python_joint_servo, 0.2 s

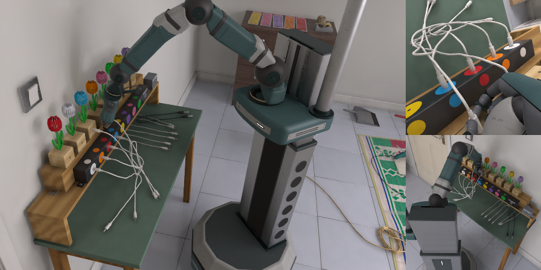R joints 27 47 92 20 -92, 585 -310 243, 0 -68 -73, 54 62 -57, 0, tips 18 37 105, 19 55 108, 6 44 64. Torso joints 730. Base. Camera 878 855 1040, -44 -68 -59, -86 50 7
arm.servo_j([0.477, 0.822, 1.598, 0.341, -1.604])
arm.gripper.move(0.000)
arm.move_thumb(0.018, 0.037, 0.105)
arm.move_index(0.019, 0.055, 0.108)
arm.move_middle(0.006, 0.044, 0.064)
torso.move(0.730)
base.move(0.000, 0.000, 0.000)

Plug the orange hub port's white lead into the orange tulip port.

arm.servo_j([0.482, 0.847, 1.542, 0.373, -1.600])
arm.move_thumb(0.021, 0.063, 0.087)
arm.move_index(0.025, 0.030, 0.087)
arm.move_middle(0.006, 0.044, 0.063)
